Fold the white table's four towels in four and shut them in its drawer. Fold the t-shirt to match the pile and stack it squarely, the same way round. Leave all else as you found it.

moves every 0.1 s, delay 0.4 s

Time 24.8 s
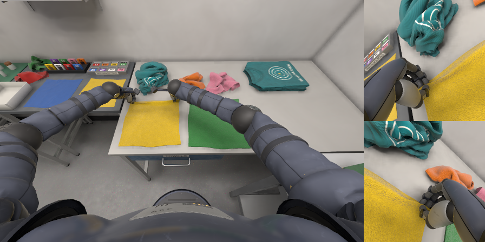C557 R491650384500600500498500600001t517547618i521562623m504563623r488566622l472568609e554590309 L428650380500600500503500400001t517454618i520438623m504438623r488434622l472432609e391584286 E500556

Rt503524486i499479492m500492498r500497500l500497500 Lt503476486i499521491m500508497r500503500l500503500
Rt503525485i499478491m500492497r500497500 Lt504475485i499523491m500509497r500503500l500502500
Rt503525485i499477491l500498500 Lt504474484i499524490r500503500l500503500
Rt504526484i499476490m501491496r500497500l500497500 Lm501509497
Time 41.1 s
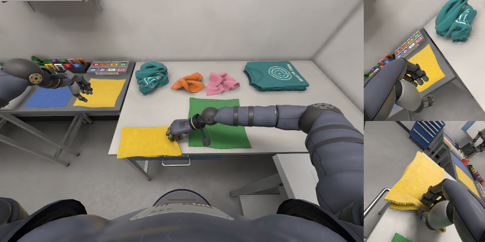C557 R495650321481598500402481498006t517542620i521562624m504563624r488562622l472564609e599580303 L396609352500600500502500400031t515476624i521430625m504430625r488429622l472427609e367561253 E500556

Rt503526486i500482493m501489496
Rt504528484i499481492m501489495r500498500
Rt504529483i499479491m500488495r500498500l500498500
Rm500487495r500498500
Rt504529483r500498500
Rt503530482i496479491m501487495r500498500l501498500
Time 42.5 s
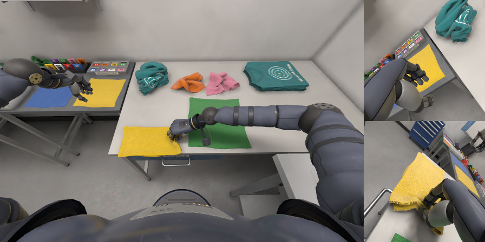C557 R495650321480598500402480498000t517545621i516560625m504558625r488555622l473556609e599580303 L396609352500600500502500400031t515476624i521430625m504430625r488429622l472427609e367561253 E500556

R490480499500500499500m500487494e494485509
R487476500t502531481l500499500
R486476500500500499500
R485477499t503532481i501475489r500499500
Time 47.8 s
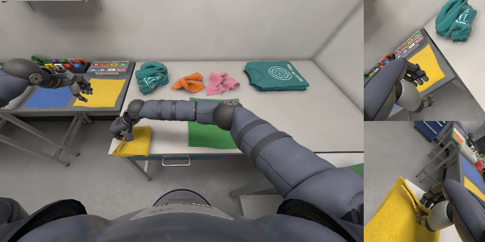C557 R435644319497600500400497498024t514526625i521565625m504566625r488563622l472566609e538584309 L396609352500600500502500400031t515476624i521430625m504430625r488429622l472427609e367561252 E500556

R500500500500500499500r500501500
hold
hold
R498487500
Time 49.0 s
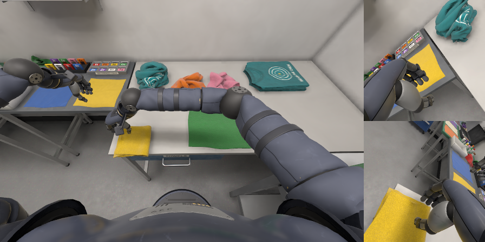C557 R439627319500600501401500513037t515521625i521573625m504573625r488573622l472575610e541575313 L396609352500600500502500400031t515476624i521430625m504430625r488429622l472427609e367561253 E500556

R539491522500519499500i500499500
R542493526499518500500
R543495528499518500500
R535497524500514499500
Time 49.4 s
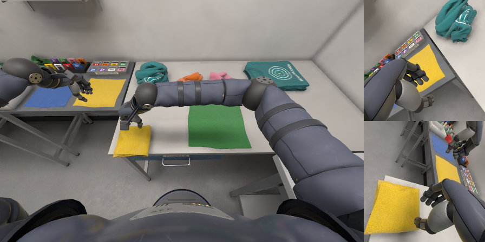C557 R454619323499600501409499541035t515522625i521572625m504572625r488572622l472574610e556570317 L396608352500600500502500400031t515476624i521430625m504430625r488429622l472427609e367561252 E500556

R524499517500509499500e517495498
R512499509500505500500
R504500503
hold
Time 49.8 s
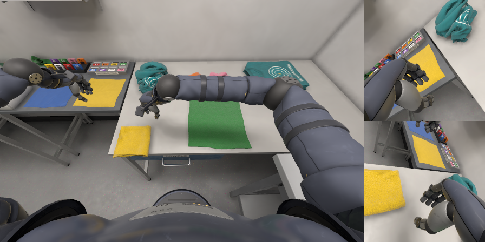C557 R472616335500600500424500564034t515522625i521571625m504572625r488572622l472574610e570569316 L396609352500600500502500400031t515476624i521430625m504430625r488429622l472427609e367561252 E500556

hold
R510500503500502499500t500501500m500499500 L511500503
R522500508500505499500 L523500506
R534500513500507500500 L534501509
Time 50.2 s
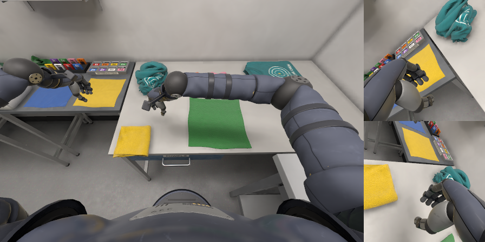C557 R477616339500600500428500569034t515522625i521571625m504572625r488572622l472574610e576568316 L396609352500600500502500400031t515476624i521430625m504430625r488429622l472427609e367561252 E500556

R542501517500509501500r500499500l500499500 L542501511500501500500
R544501517500510500500e534498488 L546502512
R544501517500510500500e530495488 L546503512
R542501517500510500500 L544504512
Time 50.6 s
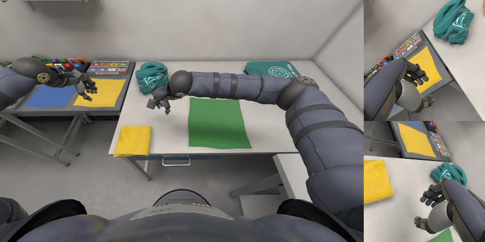C557 R483616341501600500431500572033t515523625i521571625m504571625r488572622l472574610e579568315 L403609354500600500502500400031t515476624i521430625m504430625r488429622l472427609e368562255 E500556

R541501517500510500500 L543505512500501500500
R540501516500510500500 L544505512
R540502516500510499500 L545506511
R540502516500509499500 L544506511500501500500e525507529
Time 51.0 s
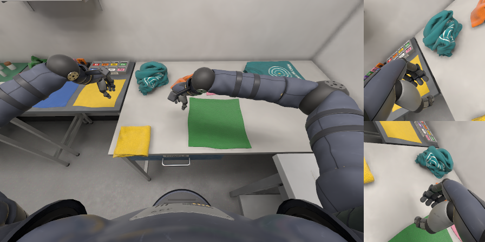C557 R502617349500600500443500582033t515523625i521571625m504571625r488571622l472573610e593567310 L422610359500600500501500400031t515476624i521430625m504430625r488429622l472427609e373568268 E500556

R539502516500509500500t500502500 L543507511
R537502516500510500500t500501500i500499500m500499500e515496489 L543506512
R536503516500510500500e513496490 L543507511
R536503516500509500500e513498489 L543507511500501500500
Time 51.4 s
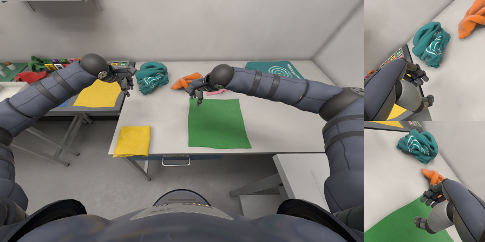C557 R519617357500600500456500590033t515523625i521571625m504571625r488571622l472573610e604567304 L442613365500600499500499400031t515476624i521430625m504430625r488429622l472427609e383574282 E500556

R536504515499508500500e511500490 L544508511
R537505516499508500500e510498491 L547509512
R538506517499507499500 L549510512499500500500
R538508517499507499500 L550510512
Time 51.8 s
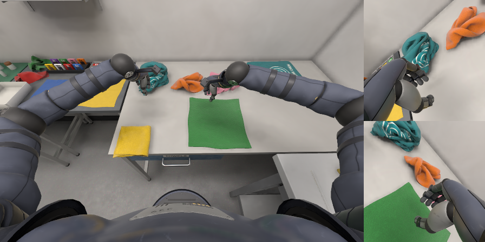C557 R536618364500600500469500595031t515524625i521570625m504570625r488571622l472573610e612566299 L460616370500600499499499400031t515476624i521430625m504430625r488429622l472427609e396577294 E500556

R537510517498507500500 L550511511499500500500
R535511516498507500500 L549513511499500500500
R534513515499507500500 L547514512499500500500e548500511
R532516514499507499500 L544516512499501500500e546498508
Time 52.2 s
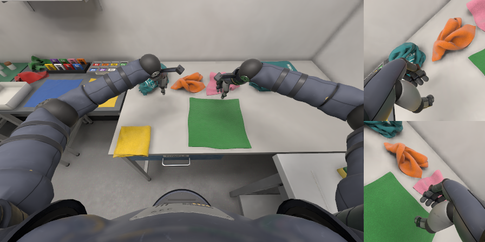C557 R552621372501600498480502598031t515524625i521570625m504570625r488571622l472573610e616565295 L481620376500600498499498400031t515476624i521430625m504430625r488429622l472427609e412580304 E500556

R529517514499507499500 L540517511499501500500
R524518514499506500500 L533520510499500499500
R521520512499506500500 L526523509499500499500e534498499
R516527510499505499500 L519529508e530495500
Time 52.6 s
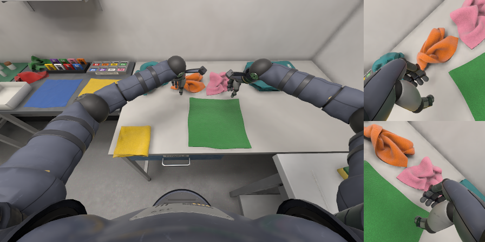C557 R568626379500600495491505599031t515524625i521570625m504570625r488571622l472573610e618566293 L502626381500600495499495400031t515476624i521430625m504430625r488429622l472427609e434581310 E500556

R511532508 L513533508e527497498
R507531505500501500500 L506530507e521503496
R504523504 L503523505
R502513502 L500513502
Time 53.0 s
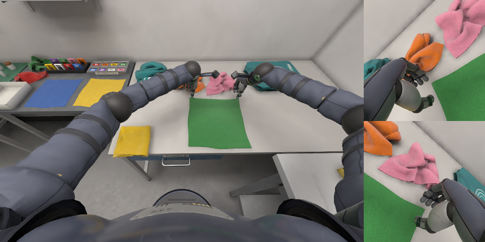C557 R578635385500600493500507600031t515524625i521570625m504570625r488571622l472573610e616569293 L516635385500600493498493400031t515476624i521430625m504430625r488429622l472427609e452580312 E500556

R500503500
hold
L500500499
hold
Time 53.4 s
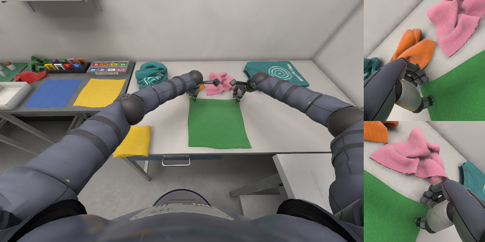C557 R581647387500600493502507600031t515524625i521570625m504570625r488571622l472573610e613575295 L519647388500600493498493400031t515476624i521430625m504430625r488429622l472427609e462581310 E500556

hold
R500503499502500500500 L500503500501500500500
R499505498503500500500 L500506499503500500500
R499507498503500500500 L500507498504500500500
R500506499503500500500 L500506498503500500500
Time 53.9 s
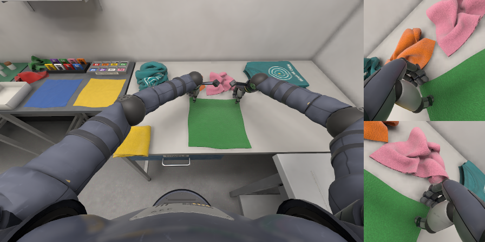C557 R581647387500600493502507600031t515524625i521570625m504570625r488571622l472573610e612575295 L519647388500600493498493400031t515476624i521430625m504430625r488429622l472427609e463581310 E500556

R500504499502500500500
L500502499
L500502500500500500500
hold
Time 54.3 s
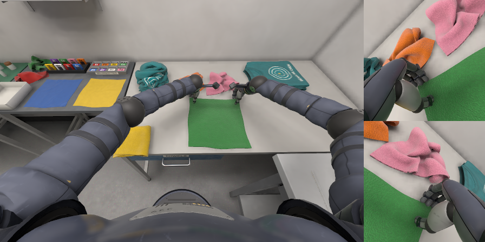C557 R581649387500600497502503600031t515524625i521570625m504570625r488571622l472573610e613576294 L519650388500600497498497400031t515476624i521430625m504430625r488429622l472427609e461583309 E500556

Rt500502500i500498500m500498500r500497500l500497500 Lt500498500i500503500m500502500r500503500l500503500
Rt500509498i500496499r500494500l500494500 Lt501490498i500505499r500506500l500506500
Rt501518495i500492498m500496499r500494500 Lt502479494i500511497m500505498
Rt502523493i500489497m500495498r500495500l501495500 Lt503473491i500514496m500507498r500505500l501504500
Rt502519493i500490497m500494498 Lt502477491i499513496m500507498l501503500
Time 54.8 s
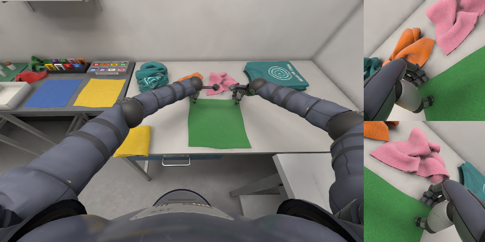C557 R581650387500600499502501600031t515524625i521570625m504570625r488571622l472573610e614577294 L519650388500600498498498400030t515476624i521430625m504431625r488429622l472427609e461584309 E500556

Rt502517493i499489497m500494499r500497500l500497500 Lt501484493i499510497m500506499r500503500l500503500
Rt502517492i499488496m500494499 Lt502483492i499513496m500506499r500503500l500504500
Rt503521489i499485495m500493498r500497500l500497500 Lt502483492r500504500
Rt503523487i500483494m501493498r500497500l500497500 Lt503479489i500517494m500506498r500504500l500504500
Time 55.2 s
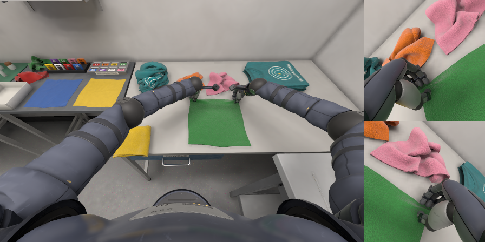C557 R581650386500600498502502600010t516539621i521562624m504565624r488565622l472567610e614577294 L519650388500600498498498400005t517458620i521440623m504436623r488435622l472433609e461584309 E500556

Rt504525486i500481493m501493498r500497500l500497500 Lt503478488m501506498r500504500l500504500
Rt504526486i499480493m501493498r500497500l500497500 Lt503476487i499519493m501507498
Rt504526485i498480492m500492497l500497500 Lt503474485i498521492m501507498r500502500l500502500
Rt504527484i497479491m500491497r500497500l500497500 Lt503473484i499522491m500508497r500502500l500502500
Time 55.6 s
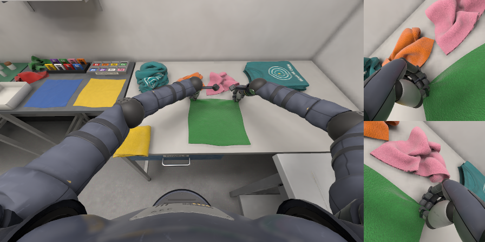C557 R581650386500600498502502600000t516545619i520561623m504559623r488562622l472564610e614577294 L519650388500600498498498400000t517455619i520440624m504442623r488439622l472437609e461584309 E500556

Rt505528483i498478491m500491497r500497500l500497500 Lt504472483i500523490m500508497r500503500l500502500
Rt505528483 Lm500509497l500502500
Ri501476490m500491496 Lt503472483i494522491r500502500l500502500
Rt505529483m500490496r500498500l500498500 Li491520491m500510496r500502500l500502500
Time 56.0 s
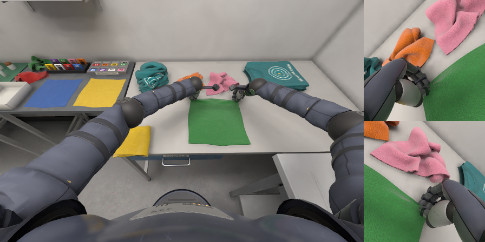C557 R581650387500600498502502600000t516547620i522560625m505558623r488558622l472560610e614577294 L519650388500600498498498400000t516454620i519440624m505444623r488443622l472441609e461584309 E500556

Ri498476490 Lt502472483i492521491l500502500
Rt505528482m501489495 Lt503471482i492522490m501510496r500502500l500502500
Rt505529482m501488495r500499500l501499500
Ri496477490r500499500l501499500 L499502500i497524489l500502500
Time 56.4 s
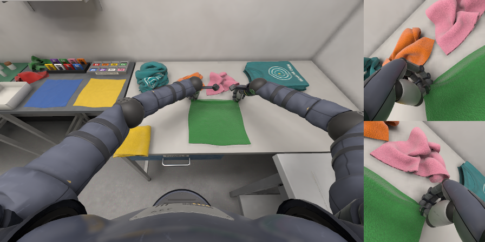C557 R581650387500600498502502600000t515547620i521560625m504557624r488555622l472557610e614577294 L519650388500600498498498400000t518453620i528443624m504445624r488446622l472444609e461584309 E500556

Lt504471482m501511495r500501500
R500501500t506530481i496477489m502488495r500498500l500498500 L500501499
R500496498t506531481i496477489 L499496498r500501500
R500490495501500499500m501488494e508491495 L498490495501500500500t505470481i496525488m502512495r500501500
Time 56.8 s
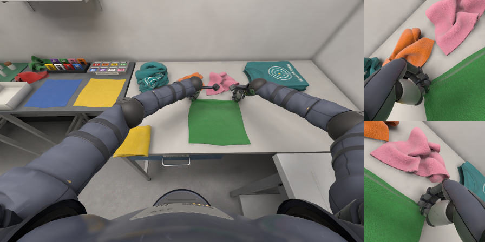C557 R581650387500600499502501600000t515548620i523558625m503557624r488553622l472555610e614577294 L520650388500600498498498400000t517452620i524442626m503445624r488448622l472446609e461584310 E500556

R500483491502500499500t505531480i496476489m500487494 L499483492502499500500l500501500
R499478488503500500500 L498478488503499500500i496526488r500501500
R499476486t506531480r500499500 L498477486503500500500
R499478485502500500500i498475488l500499500 L498478485502500500500e482491505
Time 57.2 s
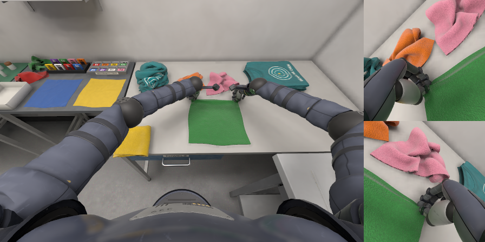C557 R581649386500600498502502600000t516548621i524557625m505557625r488552622l473554610e614576293 L519649387500600498498498400000t516451620i524442626m503445624r488449622l472447609e460583310 E500556

R499479484502499500500 L498479484502500500500r500501500
R499480483502499500500 L499480483502500500500t505470480m500513493
R499482481502500500500 L499481481502500500500i496527487
R499484480503500500500 L499483479502500500500
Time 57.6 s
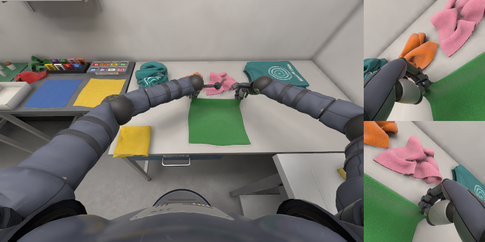C557 R580639381500600502502498600000t514548621i521558626m504556625r488551622l473553610e621571287 L519640382501600503498503400000t516451621i523442626m505444625r488450622l472448609e450581312 E500556

R499486479 L499486478502500500500
R498487477502500500500 L498488478502500500500l501501500
R498489476503500500500 L499489476502500500500
R499491475 L498490475502500501500e491498500
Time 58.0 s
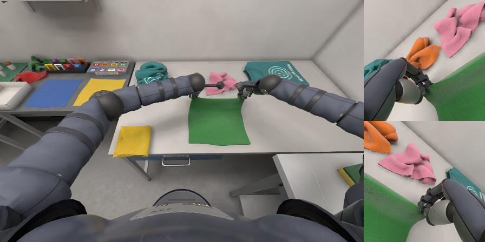C557 R580632374501600506502494600000t515548621i522558626m504556625r488550622l472552610e626569282 L519632375501600506498506400000t516451621i523442627m504444625r488451622l472448609e444579312 E500556

R499494474502500500500 L499494474502500501500e493498500
R499497475503500500500 L498498474502499500500e494501499
R499501475502499500500 L498501473502499500500
R498504474502499500500 L499504473502500500500
